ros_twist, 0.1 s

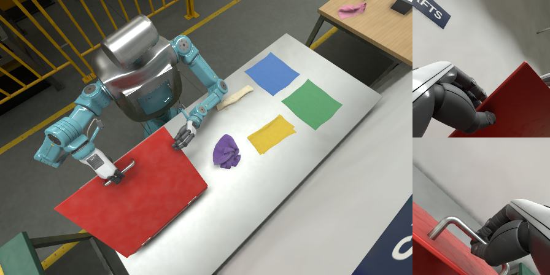R 523 -314 367, 11 0 -99, 99 4 11, 0, tips 15 44 122, 20 54 126, 5 49 124. L 526 -93 304, 14 -99 -3, -73 -8 -68, 12, tips 15 -33 125, 21 -60 125, 4 -60 126. Base. Camera 843 -138 1039, -33 21 -92, 62 79 -4

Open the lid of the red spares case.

right_twist: {linear: {x: 0.000, y: 0.000, z: 0.000}, angular: {x: 0.00, y: 0.00, z: 0.00}}
right_gripper: {position: 0.000}
right_thumb: {thumb_x: 0.000, thumb_y: 0.000, thumb_z: 0.000}
right_index: {index_x: 0.000, index_y: 0.000, index_z: 0.000}
right_middle: {middle_x: 0.000, middle_y: 0.000, middle_z: 0.000}
left_twist: {linear: {x: 0.000, y: 0.000, z: 0.000}, angular: {x: 0.00, y: 0.00, z: 0.00}}
left_gripper: {position: 0.012}
left_thumb: {thumb_x: 0.000, thumb_y: 0.000, thumb_z: 0.000}
left_index: {index_x: 0.000, index_y: 0.000, index_z: 0.000}
left_middle: {middle_x: 0.000, middle_y: 0.000, middle_z: 0.000}
cmd_vel: {linear: {x: 0.000, y: 0.000}, angular: {z: 0.00}}
